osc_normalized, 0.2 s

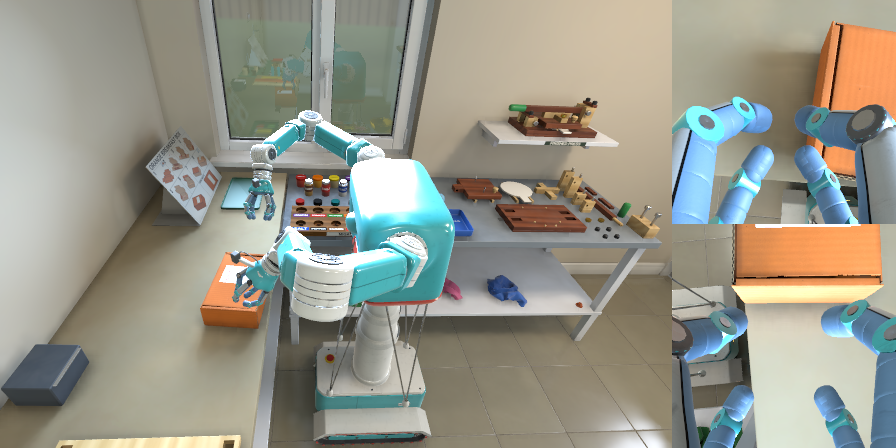R 444 -125 178, 6 57 -82, 65 -65 -40, 60, tips 0 -36 123, 37 0 123, 0 37 123, -37 0 123. L 445 235 170, 62 5 -79, 61 -66 44, 23, tips 0 18 123, 19 0 123, 0 -18 123, -19 0 123. Base. Camera 268 895 877, -7 -81 -58, -100 5 5

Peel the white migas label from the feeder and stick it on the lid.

done
